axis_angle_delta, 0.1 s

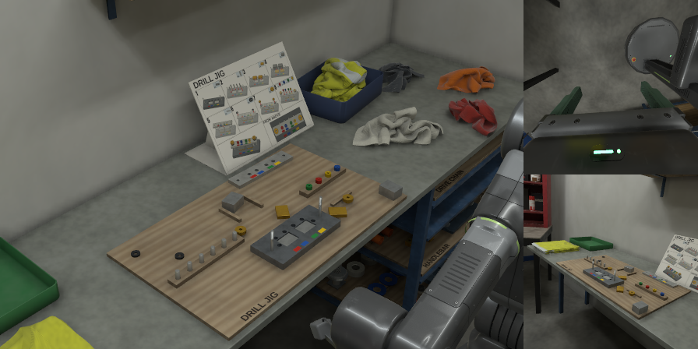R 29 448 319, 0 0 -100, 0 -100 0, 110. Base. Camera -367 928 1163, 65 -52 -55, -62 -78 0

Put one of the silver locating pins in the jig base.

position: 0.1 0.0 0.0; rotation: 0.64 0.77 0.04 0.1
base: 5.3 -2.9 1.9
